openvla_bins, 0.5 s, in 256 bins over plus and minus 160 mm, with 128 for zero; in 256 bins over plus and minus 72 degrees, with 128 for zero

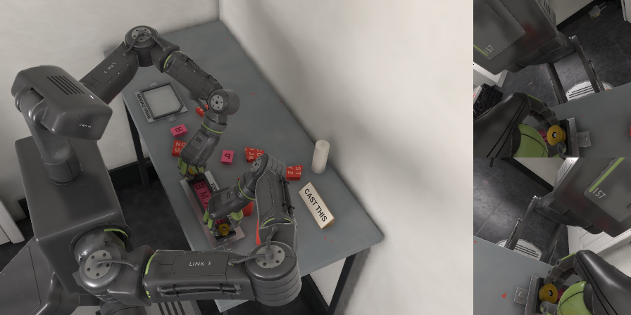R -30 179 1236, 0 64 77, -99 10 -8, 20, tips 14 30 124, 24 65 125, 5 65 125, -10 42 56, -22 41 51. L -116 34 1359, 0 65 76, 70 -54 46, 21, tips 18 -30 124, 23 -67 125, 7 -65 124, -10 -43 56, -22 -42 51. Base. Camera 1116, 0 -65 -76

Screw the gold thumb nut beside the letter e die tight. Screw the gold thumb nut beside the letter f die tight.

127 129 128 128 128 128 87 123 97 139 130 147 133 128 146 134 129 127 130 128 127 129 127 128 128 128 128 128 87 128 159 139 129 109 132 128 111 133 128 128 129 128 128 129 128 128 128
